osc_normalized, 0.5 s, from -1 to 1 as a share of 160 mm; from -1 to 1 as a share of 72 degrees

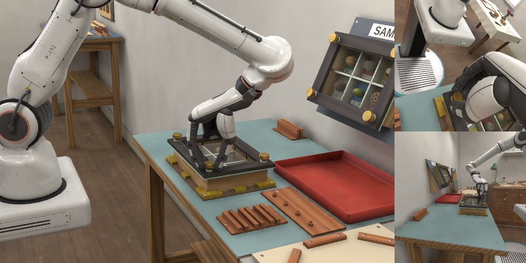R 473 -146 91, 0 1 -100, -69 72 0, 18, tips 22 48 176, 34 87 178, 9 87 177, -14 61 79, -31 60 72. Base. Camera 14 -1145 555, 37 87 -33, 92 -39 1

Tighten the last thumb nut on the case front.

[0.003, 0.011, -0.005, -0.003, -0.003, 0.503, 0.54, 0.000, -0.044, 0.001, 0.002, 0.042, 0.005, 0.000, 0.052, 0.005, 0.001, -0.015, 0.039, 0.003, -0.012, 0.031, 0.000, 0.000, 0.000]
